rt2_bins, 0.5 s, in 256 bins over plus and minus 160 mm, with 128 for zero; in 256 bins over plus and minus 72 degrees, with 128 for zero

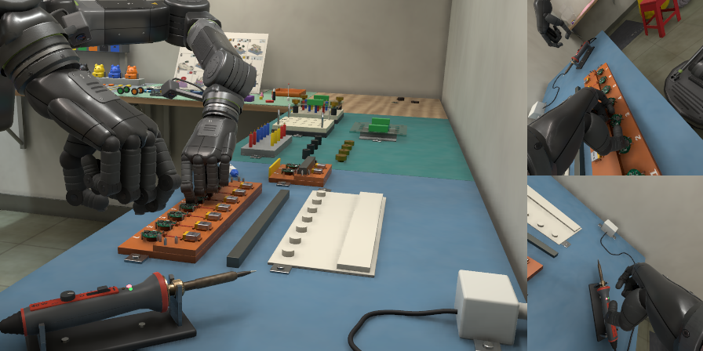R 482 -250 893, 0 0 -100, 100 0 0, 13, tips 17 27 107, 17 67 108, 7 43 74, -10 40 66, -21 39 59. L 427 128 792, 0 0 -100, 1 100 0, 15, tips 18 -26 107, 17 -68 108, 7 -44 72, -10 -40 64, -21 -40 57. Base. Camera 726 -719 1066, -22 94 -25, 97 23 3

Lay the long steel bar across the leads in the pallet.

0 128 128 128 128 128 128 219 128 128 128 128 128 128 128 128 128 128 128 128 128 128 128 128 128 158 128 128 128 217 128 128 128 128 127 127 127 128 129 128 128 130 128 128 130 128 128 128
